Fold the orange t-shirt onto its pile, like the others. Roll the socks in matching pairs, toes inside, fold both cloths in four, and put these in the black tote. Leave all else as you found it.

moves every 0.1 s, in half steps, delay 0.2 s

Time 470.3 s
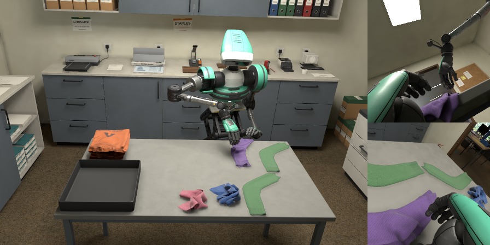C526 R579729669509599505545500411052t515514625i521580626m504581626r487581622l472583610e488678728 L614754718455521413509598518065t515493624i521413625m504413625r487412621l473411609e637740841

L483500468493500504500e511512465
L486498473493500504500e512512469
L490498480495500503500t500498500i500502500m501502500r500502500l499500500e508510474
L496494490496500500500t500496500m501501500r500505500l500504500e510504489
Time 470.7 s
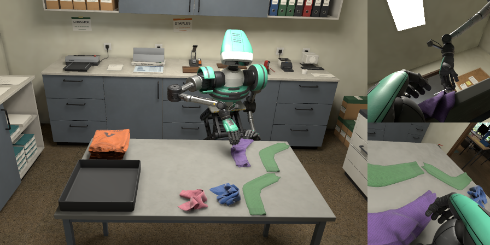C526 R579729669509599504545500411052t515514625i521580626m504581626r487581622l472583610e488678728 L611755713454513412506599512068t515494624i521412625m503412625r487412621l473411609e638743834

L500490500t500489500i500505500m500503500l500504500e514500501
L504488510t500496500m500504500l500500499e516498511
L505484511t500496500i500505500m500505500r500504500l499499498e518496515
L504484507504500500500t500498500i500505500m500505500r500505500l499501498e521496515
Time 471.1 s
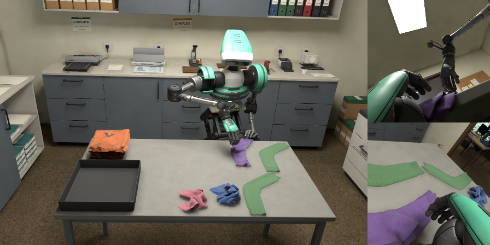C526 R580729669509599504545500411052t515514625i521580626m504581626r487581622l472583610e488678728 L610753712454510412505599509056t515487624i521416625m504415625r487417621l474418611e641744832

L502486503508500498500t500496500i500505500m500505500r500505500l499504498e523496514
L500488500510500494500t500496500i500505500m500505500r500505500l499501499e526494515
L499488498512500493500t500496500i500505500m500504500r500505500l500504500e529494513
L499490498513500494500t500496500i500505500m500504500r500505500l500506500e526494512
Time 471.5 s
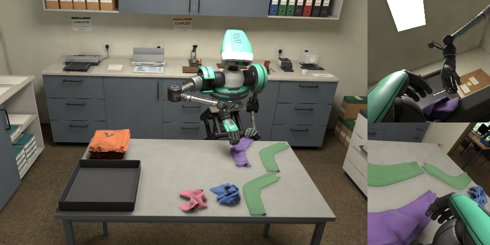C526 R580729669509599505545500411052t515514625i521580626m504581626r487581622l472583610e488678728 L611750712455515412507599513049t515484624i521421625m504420625r487422622l473420609e644743834

L499490498513500494500t500496500i500505500m500504500r500505500
L499492498511500495500t500496500i500505500m500504500l500504500
L499494498507500496500t500496500m500504500
Lt500499500i500501500m500501501r500502500l500502500
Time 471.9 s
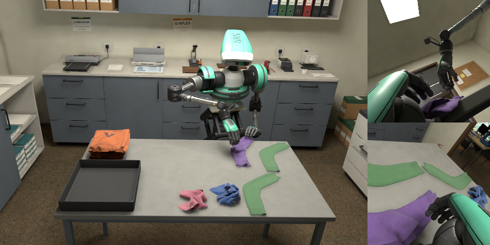C526 R580729669509599505545500411052t515514625i521580626m504581626r487581622l472583610e488678728 L610749712456526414512596523037t515479624i521428625m504426625r487428622l472426609e651742837

Lt500493499i500504499m500501500r500505500l500504500
Lt500499500i500501500m500501500r501500500l500501500
Lt500497500i500502500r500503500l500503500
Lt500502500i500498500m500502500r500498500l500498500
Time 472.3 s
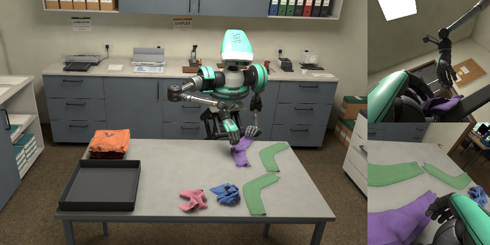C526 R580729669509599505545500411052t515514625i521580626m504581626r487581622l472583610e488678728 L610748712456528415513596524030t515475624i521432625m504428625r487432622l472429609e651741837

hold
hold
hold
L500500500506500499500t500499500m500501500r500501500l500501500
L499498498511500495500t500496500r500504500l500505500
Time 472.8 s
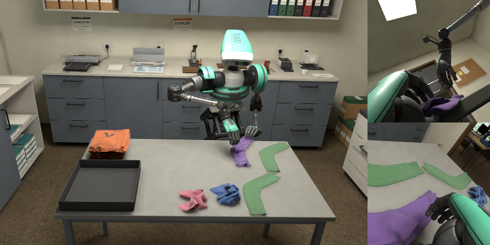C526 R580729669509599505545500411052t515514625i521580626m504581626r487581622l472583610e488678728 L610748712456527415513596524031t515476624i521430625m504430625r487430622l472428609e651741837

L499498498516500492500t501487497i500505499m500503499
L499498498520500490500t500497500i500503500m500504500r500504500
L498498497522500489500t500498501i500503501m500504501r500503500l500502500
L496498498522500489500i500502501m500504501r500503500l500503500
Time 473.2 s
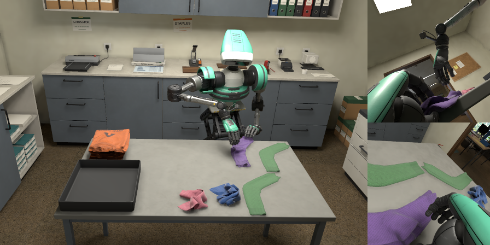C526 R580729669509599505545500411052t515514625i521580626m504581626r487581622l472583610e488678728 L610749712457537418517593533022t516469623i521433624m504432625r487434622l472432609e655741838

L499498498518500491500t500498500i500504500m500504500
L499498498512500493500t500496499i500503499m500502499r500505500l500505500
Lt500490498i500505499m500503499r500505500
L500500500502500499500t501487496i499506498m500503498l500503500
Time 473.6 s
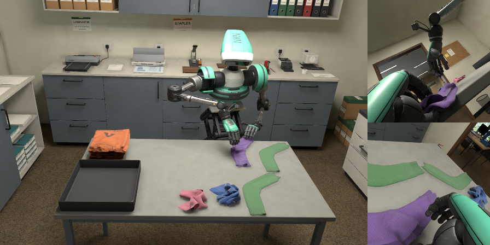C526 R580729669509599505545500411052t515514625i521580626m504581626r487581622l472583610e488678728 L610749711461552424524585547016t515468624i521436625m504437625r487438622l472436609e668738835

Lm500503499
Lt500495499m500502500r500501500l500502500
Lt500500501i500501500r500501500
hold
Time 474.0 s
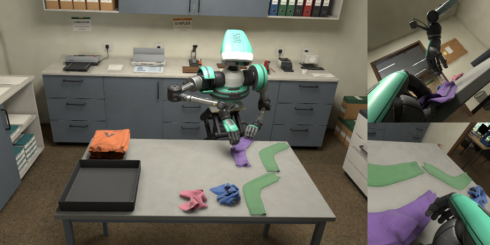C526 R580729669509599505545500411052t515514625i521580626m504581626r487581622l472583610e488678728 L610749711461553425524585547003t516459622i520441624m504441624r487442622l472441609e668738835

Lt501495498i500504499m500502499r500502500l500502500
Lt501493497i500505499m500503499r500502500
Lt501489496i500507498m500504499
Lt501487494i500509497m500504499
Lt503479490i500513495m500506498r500501500l500501500
hold
Li499514495r500501500
Lt502480490m500505498r500501500l500501500
Lt502479490m500506498r500502500
Li499515495l501502500
hold
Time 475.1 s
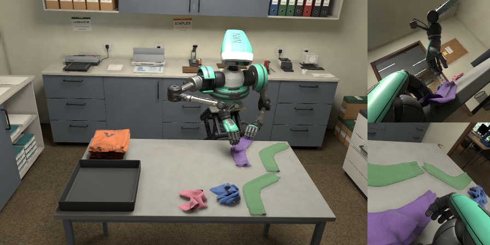C526 R580729669509599505545500411052t515514625i521580626m504581626r487581622l472583610e488678728 L610749711461553425524585547000t516456622i521441624m504445624r487446622l472444609e668738835

Lt503478489i499516494m501506497r500501500
Rm500499500l500499500 L500498500i499517494r500501500l500501500
R494500501496498498500 L500494500505500497500
R487502501493496497500t500501500i500499500m500498500r500499500 L497490499511500495500
R480502503488494496500t500504499i500497499l500499500 L496486498516500492500m501507497r500501500l500501500
R475502501483494496500t500501500i500498500r500498500 L495482496522500489500
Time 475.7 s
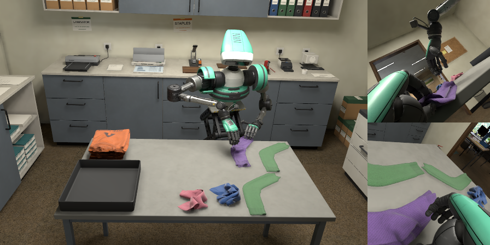C526 R579729669510599503546498411051t515513625i521580626m504580626r487581622l472582610e487678728 L610749711462556426525583549000t516456622i521442625m504445624r487448622l473446609e670738834

R475504501481494495500t500503500i500498500m500498500l500499500 L497480495523500488500t502477488
R478504502482494494500t500499500i500500501m500499499 L497482495525502487500m500507497
R480504503485494495500t500501500m500499500l500499500 L497484495525502487500
R484504500486494497500i500499500r500498499 L497484495525500487500
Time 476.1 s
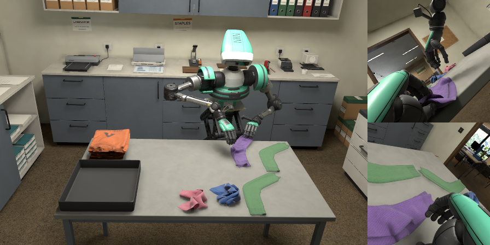C526 R574730669513599491550486414046t515516624i521577625m504578626r487579622l472581610e482679734 L609746710467569436531572562000t517456622i521442625m505445624r487448622l473446609e685733823

R487504501488496496500t500501500m500499500l500498500 L496484493525500487500
R488504503490496495500t500502500m500498500r500498500l500499500 L495484491525500487500
R488504500491498496500t500504500i500497500l500498500 L494486490523500488500
R489504502491498496500t500501500i500498500r500499500l500499500 L494486490523502488500
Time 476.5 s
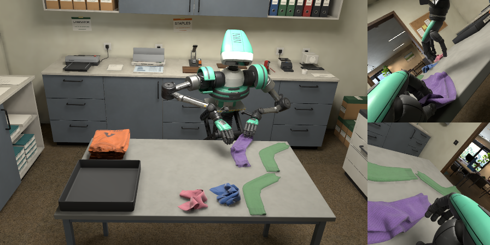C526 R570731669517597481552475419045t515517624i521577626m504577625r487577621l472579609e477679741 L609743709476584451538554575000t516456622i521442625m504446624r487448622l473446609e696724804

R489504502492498495500t500501500i500499500l500498500 L494484487525502487500
R491504501492496495500i500499500r500499500 L493484488526500489500
R491504501491496496500m500499500r500499500 L492486486526500489500
R491504501491498496500t500501500m500498500r500498500l500499500 L492488486523500488500
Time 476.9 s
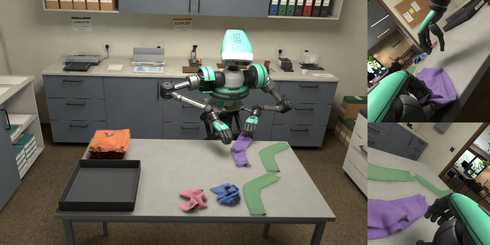C526 R569732669521595476553468421041t515519624i521575626m504576625r487576621l472578609e475679744 L608740707483593468542536583000t516456622i521442625m504446624r487449622l473446609e695722791

R492504502491498496500t500504499i500497499r500499500l500499500 L493488485523500488500
R492504502491498496500t500502500i500499500m500498500r500498500 L493490485525500487500
R494504501491498496500t500503500i500498500r500499500l500498500 L492492484525500487500
R494504501492496495500t500500501i500500501r500499500l500499500 L491494485523500488500
